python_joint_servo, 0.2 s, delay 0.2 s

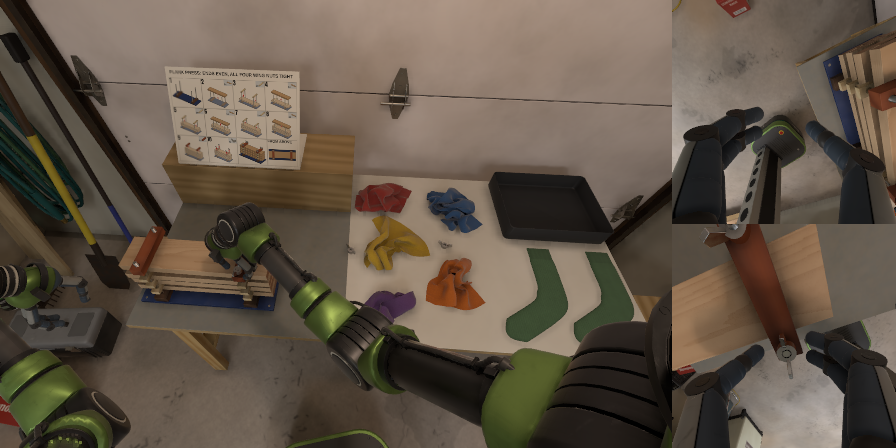R joints -35 31 69 18 -64 152, 585 166 215, 0 0 -100, -50 -87 0, 45, tips 0 -31 146, 12 32 146, -12 32 146. L joints 43 25 86 42 -105 105, 518 530 262, 0 0 -100, 70 -71 0, 47, tips 0 33 146, 12 -30 147, -12 -31 146. Torso joints 779. Base. Camera 108 -10 977, 60 -11 -79, -18 -98 0
right.servo_j([-0.605, 0.534, 1.211, 0.317, -1.112, 2.647])
right.gripper.move(0.045)
right.move_thumb(0.000, -0.031, 0.146)
right.move_index(0.012, 0.032, 0.146)
right.move_middle(-0.012, 0.032, 0.146)
left.servo_j([0.749, 0.438, 1.508, 0.731, -1.835, 1.836])
left.gripper.move(0.047)
left.move_thumb(0.000, 0.033, 0.146)
left.move_index(0.012, -0.030, 0.147)
left.move_middle(-0.012, -0.031, 0.146)
torso.move(0.779)
base.move(0.000, 0.000, 0.000)

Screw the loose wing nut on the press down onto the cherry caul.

right.servo_j([-0.600, 0.519, 1.249, 0.317, -1.135, 2.650])
right.gripper.move(0.046)
right.move_middle(-0.012, 0.031, 0.147)
left.gripper.move(0.046)
left.move_index(0.012, -0.031, 0.147)
